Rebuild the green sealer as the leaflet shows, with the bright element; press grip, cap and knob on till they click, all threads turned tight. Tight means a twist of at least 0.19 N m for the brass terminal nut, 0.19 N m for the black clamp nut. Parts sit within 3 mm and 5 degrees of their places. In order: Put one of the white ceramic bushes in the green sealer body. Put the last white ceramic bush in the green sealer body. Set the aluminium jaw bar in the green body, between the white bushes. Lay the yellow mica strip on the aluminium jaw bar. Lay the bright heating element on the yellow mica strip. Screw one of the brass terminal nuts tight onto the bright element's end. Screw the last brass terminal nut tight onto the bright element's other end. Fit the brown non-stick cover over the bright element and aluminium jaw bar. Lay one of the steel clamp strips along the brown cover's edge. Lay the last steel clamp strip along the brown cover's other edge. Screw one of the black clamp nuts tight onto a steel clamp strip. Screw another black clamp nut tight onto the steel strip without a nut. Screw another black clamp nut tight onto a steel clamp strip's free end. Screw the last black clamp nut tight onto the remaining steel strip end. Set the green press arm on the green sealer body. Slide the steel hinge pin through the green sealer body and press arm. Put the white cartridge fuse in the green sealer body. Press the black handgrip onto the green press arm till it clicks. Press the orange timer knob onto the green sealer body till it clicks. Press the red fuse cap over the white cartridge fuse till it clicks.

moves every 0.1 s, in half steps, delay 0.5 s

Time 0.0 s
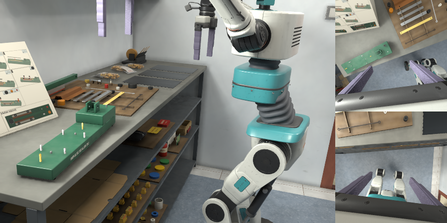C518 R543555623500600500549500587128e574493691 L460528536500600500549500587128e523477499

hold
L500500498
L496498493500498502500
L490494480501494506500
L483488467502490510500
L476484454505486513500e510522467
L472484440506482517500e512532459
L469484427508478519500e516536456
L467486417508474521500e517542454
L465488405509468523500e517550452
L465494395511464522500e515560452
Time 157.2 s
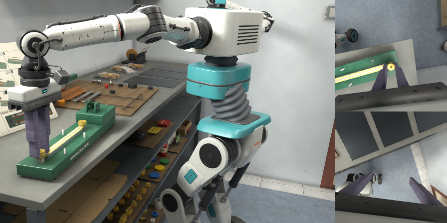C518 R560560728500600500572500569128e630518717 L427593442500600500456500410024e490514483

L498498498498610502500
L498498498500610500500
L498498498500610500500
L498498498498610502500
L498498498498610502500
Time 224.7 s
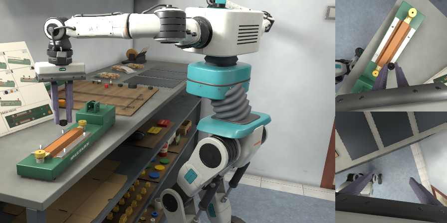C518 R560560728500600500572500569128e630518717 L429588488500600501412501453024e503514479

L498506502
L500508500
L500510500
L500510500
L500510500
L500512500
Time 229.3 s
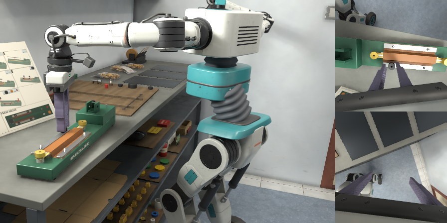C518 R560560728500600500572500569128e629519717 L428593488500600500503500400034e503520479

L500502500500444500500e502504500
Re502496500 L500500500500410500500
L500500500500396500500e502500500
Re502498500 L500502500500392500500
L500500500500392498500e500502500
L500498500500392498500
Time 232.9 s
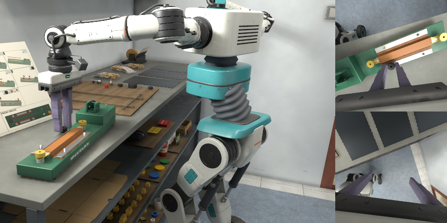C518 R560560728500600500572500569128e630519717 L428594488500600500461500408024e502514480

L500500500500546500500
L500500500500594500500
L500500500500610500500e500512498
L500500500500610500500
L500500500500610500500
L500500500500610500500
L498500500500610500500e504506499
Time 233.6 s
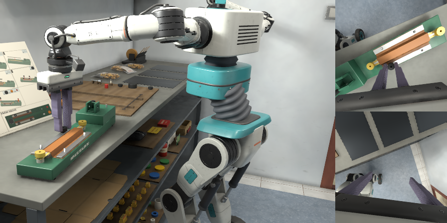C518 R560560728500600500572500569128e630519717 L428594488500600500441500419024e502514480

L498500500500610500500
L498500500500612500500
L498500500500612500500e502506500
L498500500500610502500
L498500500502610500500
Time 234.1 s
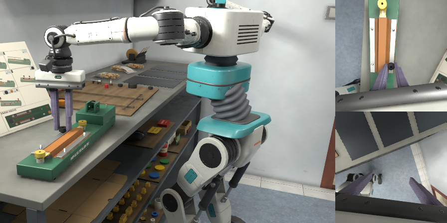C518 R560560728500600500572500569128e630518717 L428594488500600500401500510024e502515479

L498500500500610500500
L498500500500610502500e502510498
L498500502500612502500
L498500502500612502500
L498500502500610500500
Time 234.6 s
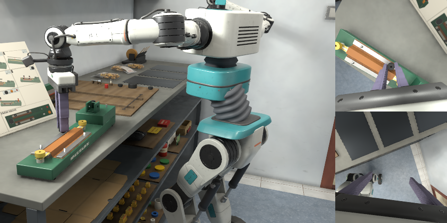C518 R560560728500600500572500569128e629519717 L428594488500600500459500591024e502517479

L498500502500610500500e502506500
L498500502502612500500
L498498502502612500500
L498498502500610502500
L498498502500610502500e504506499
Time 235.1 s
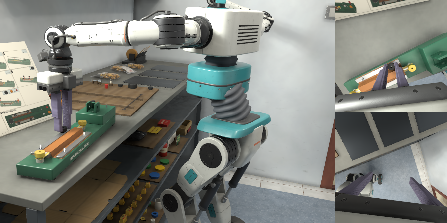C518 R560560728500600500572500569128e630518717 L428594488500600500559500581024e502518479

Re500498500 L500498502500610500500
L500498502500610500500e500510498
L500498502502612500500
L500498502502612500500
L500498502500610502500
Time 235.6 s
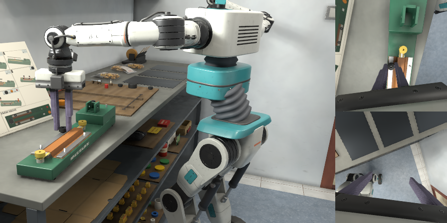C518 R560560728500600500572500569128e630519717 L428594488500600500600500490024e502518479

L500498502500602502510e504508499
L500498502502564500500
L500498502502524500500
hold
hold
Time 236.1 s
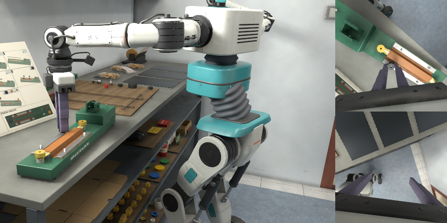C518 R560560728500600500573500569128e630518717 L428594488500600500541500409024e502520479

hold
hold
L500500500500452500500
L500500500500408500500
L500500500500392498500
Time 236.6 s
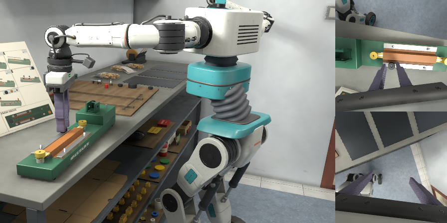C518 R560560728500600500572500569128e630519717 L428593488500600501503501400034e503521479

L500500500500390498500e496500501
L500500500500390500500
L500500500500390500500
L500500500500390500500
L498500500500392500500e498500500
L500500500500392498500
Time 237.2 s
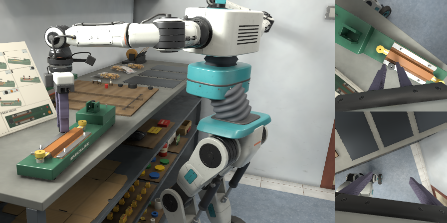C518 R560560728500600500572500569128e630519717 L428594488500600500554500416034e503520479

L500500500500390498500
L500500500500390500500
L500500500500390500500e500500500
L500500500500390500500
L498500498500392500500
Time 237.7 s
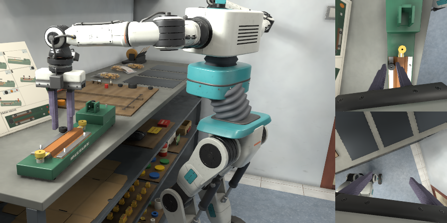C518 R560560728500600500572500569128e630519717 L428594488500600501600500504034e503519479

L500500498500392500500e498498500
L500500500500390500500
L500500500500390500500
L500500500502390500500e498498500
L502500500502390500500
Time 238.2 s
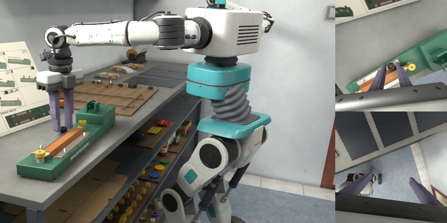C518 R560560728500600500572500569128e630519717 L428594488500600500547500588034e502518479

L502500500500390500500
L500500500500392500500e500498500
L500500500500392500500
L500500500500390500500
L500500500500390500500
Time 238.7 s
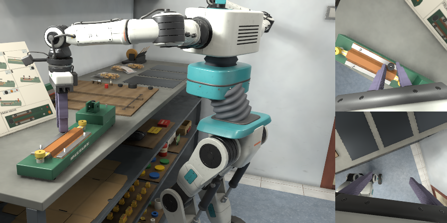C518 R560560728500600500572500569128e630519717 L428594488500600500448500585034e502517479

L500500500500390500500e498500500
L500500500502390500500
L500500502502392500500
L502500500500398500467
L500500500498430500500
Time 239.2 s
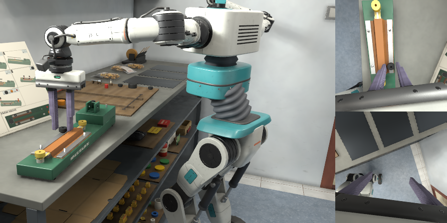C518 R560560728500600500572500569128e630519717 L428594488500600500400500499034e502515479

L500500500500468500500
L500500500500490500500
hold
hold
hold
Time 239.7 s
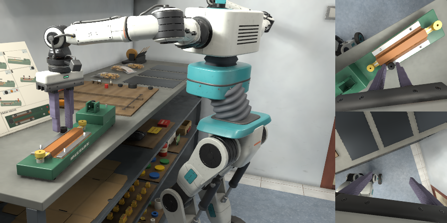C518 R560560728500600500572500569128e630519717 L428594488500600500448500414034e502514479

hold
L500500500500546500500e502506500
L500500500500592500500
L500500500500610500500
L500500500500610500500e502510498
L500500500500610500500
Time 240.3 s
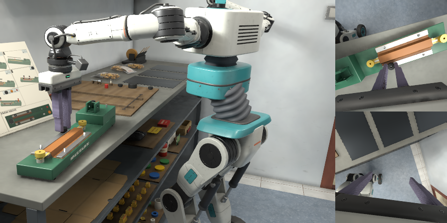C518 R560560728500600500572500569128e630519717 L428594488500600500462500408023e502513480

L498500500500610500500
L498500500500612500500
L498500500500612500500e500512498
L498500500500610500500
L498500500500610500500
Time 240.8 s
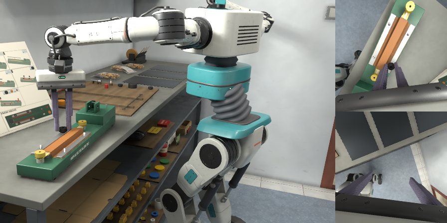C518 R560560728500600500572500569128e629519717 L428594488500600500405500469023e502515479

L498500500500610500500
L498500500500610500500
L498500502500610500500e502506500
L498500502500612500500
L498500502500612500500
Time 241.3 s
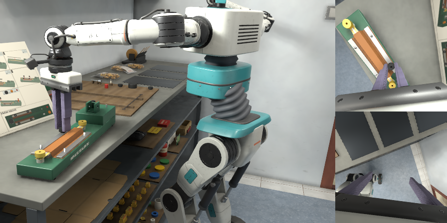C518 R560560728500600500572500569128e630518717 L428594488500600500426500567023e502517479

L498500502500610502500e504506499
Re500500500 L498498502500610502500
L498498502500612500500e502506500
Re500496500 L498498502500612500500
L498498502500610500500e502506500
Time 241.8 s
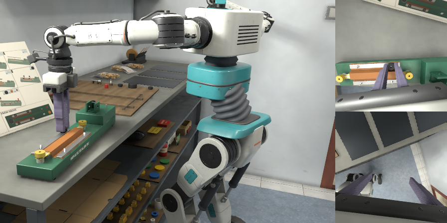C518 R560560728500600500572500569128e630519717 L428594488500600500521500598023e502518479

Re502492498 L500498502502610502500
L500498502502610500500e500512498
Re502496500 L500498502500610500500
L500498502500612502500e502504500
L500498502500612500500
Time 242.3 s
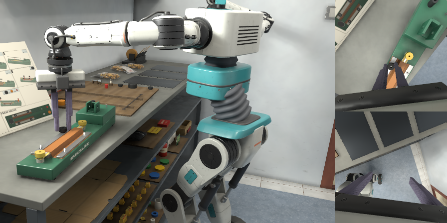C518 R560560728500600500572500569128e629519717 L428594488500600500595500531022e502518479

L500498502500610500500
L500498502502610500500
L500498502502604500511e504504499
L500498502500564500500
L500498502500522500500
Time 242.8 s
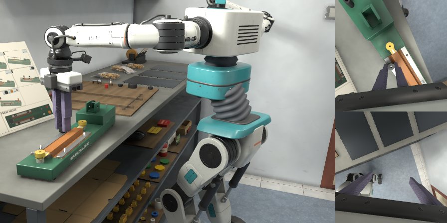C518 R560560728500600500572500569128e630518717 L428594488500600500574500433022e503520479

hold
hold
hold
hold
hold
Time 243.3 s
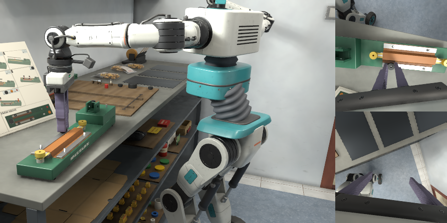C518 R560560728500600500572500569128e630518717 L428594488500600500504500400022e503520479

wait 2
L500500500500454500500
L500500500500408500500
L498500500500392500500e502502500
L498500500500392500500
L500500500500392500500
L500500500500390500500
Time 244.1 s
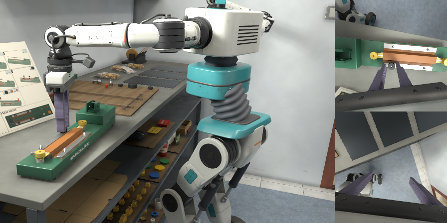C518 R560560728500600500572500569128e630518717 L428594488500600500508500400033e503520479

L500500500500390500500e502500500
L500500500500390500500
L500500500500390500500
L500500500500392500500e498498500
L498500500500392500500
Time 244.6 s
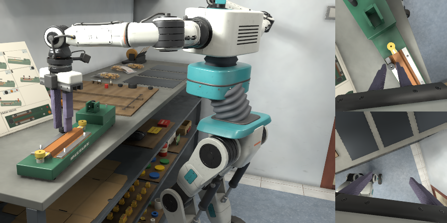C518 R560560728500600500572500569128e630518717 L428594488500600500589500454033e502519479

L500500498500390500500
L500500498500390498500e498500500
L500500500500392500500
L500500500500392500500
L500500500502390500500
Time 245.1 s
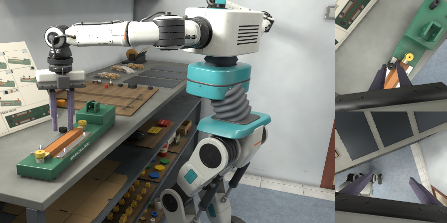C518 R560560728500600500572500569128e630518717 L428594488500600500585500553033e503519479

L500500500502390500500e498500500
L500500500500390500500
L500500500500390500500
L500500500500392500500
L502500500500392500500e500500500
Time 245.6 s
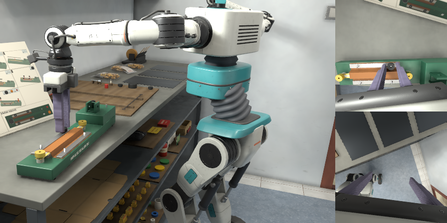C518 R560560728500600500572500569128e630518717 L428594488500600500498500600033e502518479

L500500500500390500500
L500500500502390500500
L500500500502392500500
L502500500500392500500e500498500
L500500500500390500500
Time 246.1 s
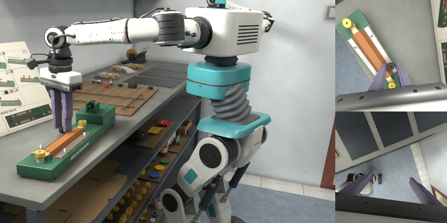C518 R560560728500600500572500569128e630518717 L428594488500600500413500549033e502516479

L500500500500390500500
L500500500500398500467
L500500502500432500500
L500498500500468500500
L500498500500488500500
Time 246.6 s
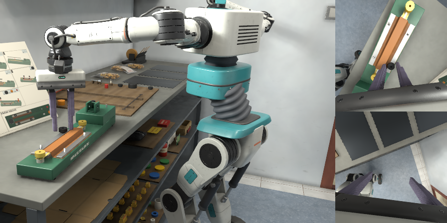C518 R560560728500600500572500569128e630518717 L428594488500600500413500451033e502515479

hold
hold
hold
hold
L500500500500546500500e500512498
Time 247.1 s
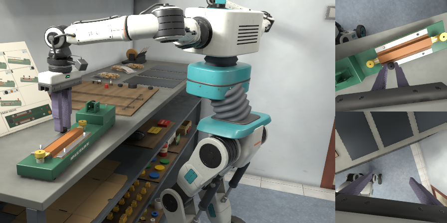C518 R560560728500600500572500569128e630518717 L428594488500600500460500408024e502513480

L500500500500594500500
L500500500500610500500
L500500500500610500500
L500500500500610500500e504506499
L500500500500610500500
L500500500500610500500
L498500500500610500500e500510498
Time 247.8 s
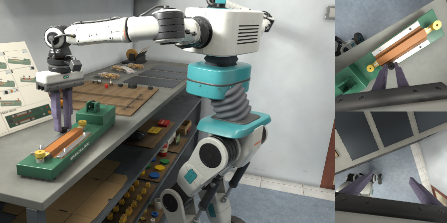C518 R560560728500600500572500569128e630518717 L428594488500600500432500427024e502515479

L498500500500610500500
L498500500500612502500
L498498500500612502500
L498498500500610500500e500508500
L498498500500610500500
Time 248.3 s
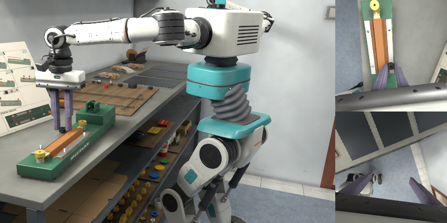C518 R560560728500600500572500569128e630519717 L428594488500600500402500521024e502516479

L498498500500610502500
L498498500500610502500
L498498502500610500500e502504500
L498498502500612500500
L498498502500612500500
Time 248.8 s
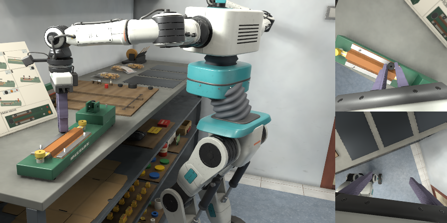C518 R560560728500600500572500569128e630518717 L428594488500600500460500592024e502517479

L498498502502610500500e502506500
L498498502502610500500
L498498502502610500500
L498498502500610500500
L501498504500612502500e500510498
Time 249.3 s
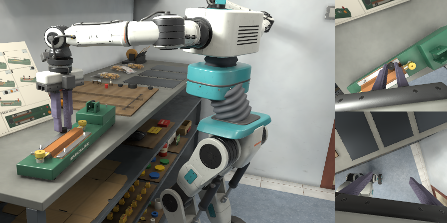C518 R560560728500600500572500569128e630519717 L428594488500600500567500574024e502518479

L501498504502612500500
L500498502502610500500
L500498502500610500500
L500498502500610502500e504506499
L500498502502604500510
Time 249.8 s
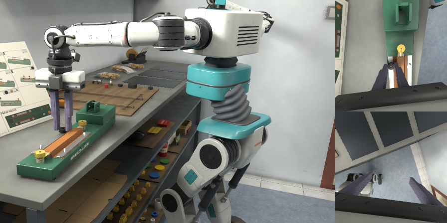C518 R560560728500600500572500569128e629519717 L428594488500600500598500480024e502519479

L500498502502564500509
L500498502500522500500
hold
hold
hold
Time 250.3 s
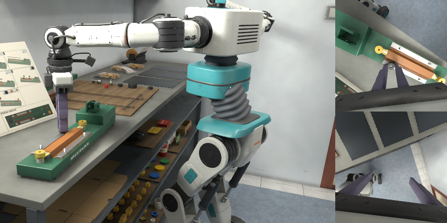C518 R560560728500600500572500569128e630518717 L428594488500600500531500405024e503520479

hold
hold
hold
L502500500500456500500
L500500500500412500500
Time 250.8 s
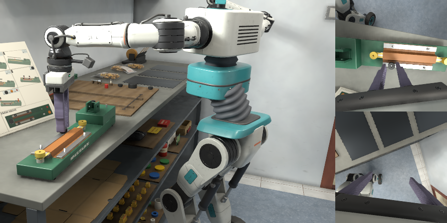C518 R560560728500600500572500569128e630518717 L428594488500600500503500400033e502520479

L500500500500396500500e502500500
L498500500500394500500
L500500500500394500500
L500500500500394500500e502500500
L500500500500394500500
L498500500500394500500
L498500500500396500500
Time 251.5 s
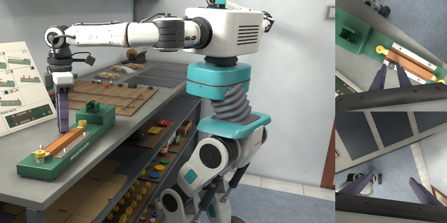C518 R560560728500600500572500569128e630518717 L428594488500600500553500415033e502520479

L500500500500396500500e502500500
L500500500500394500500
L500500500500394500500
L500500500500394498500e498500500
L500500500500394500500
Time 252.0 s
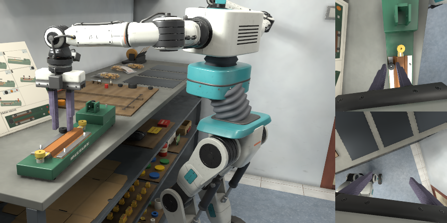C518 R560560728500600500572500569128e630518717 L428594488500600500600500499033e502519479

L500500498500394500500
L502500498500396500500
L500500500500396500500e498500500
L500500500502394500500
L500500500502394500500
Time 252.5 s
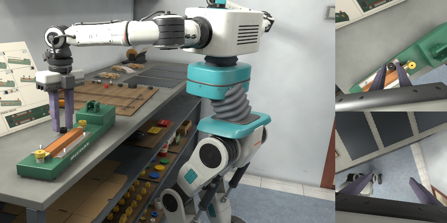C518 R560560728500600500572500569128e630518717 L428594488500600500555500583033e502518479

L500500500500394500500
L500498500500394500500e500500500
L500500500500402500467
L500500500500434500500
L500500500500468500500
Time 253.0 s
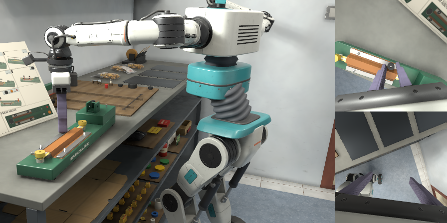C518 R560560728500600500572500569128e630518717 L428594488500600500460500592033e502518479

hold
L500500500500498500500
hold
hold
hold
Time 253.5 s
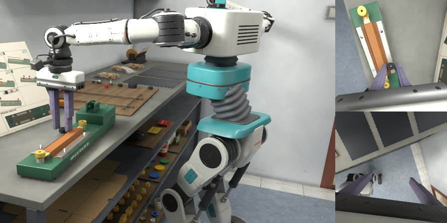C518 R560560728500600500572500569128e630518717 L428594488500600500404500528023e502516479

hold
L498500500500546500500
L498500500500592500500
L498500500500608500500
L498500502500610500500e500508500
L498500502500612500500
L498500502500612500500
L498500502502610500500
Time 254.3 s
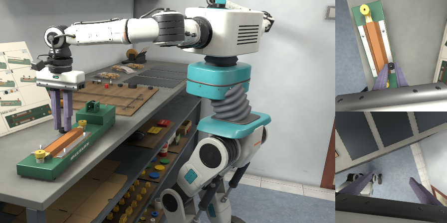C518 R560560728500600500572500569128e630518717 L428594488500600500407500536022e502516479

L498500502502610500500e500512498
L498500502500610502500
L498500502500610502500
L498500502500610502500
L498500502500610500500e502506500
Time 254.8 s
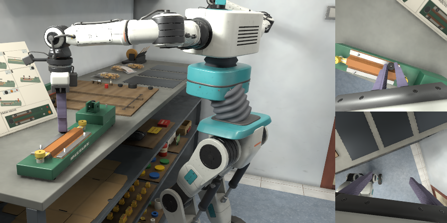C518 R560560728500600500572500569128e629519717 L428594488500600500474500596022e502517479

L500500502500610500500
L500498502502612500500
L500498502502612500500
L500498502500606502500e504504499
L500498502500580502500
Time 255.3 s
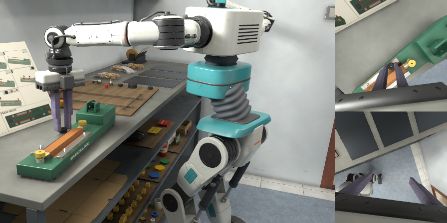C518 R560560728500600500572500569128e630518717 L428594488500600500577500564022e502518479

L500500500500466500500
hold
hold
hold
hold
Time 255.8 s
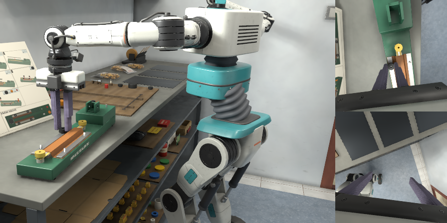C518 R560560728500600500572500569128e630519717 L428594488500600500595500468023e503519479

L500500500500536500500
L500500500500572500500
L500500500500588500500
L500500500500586500500
L500500500500556500500
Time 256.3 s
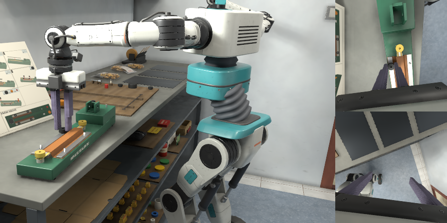C518 R560560728500600500572500569128e630519717 L428594488500600500598500482022e503519479

hold
hold
hold
L500500500500502500510
hold
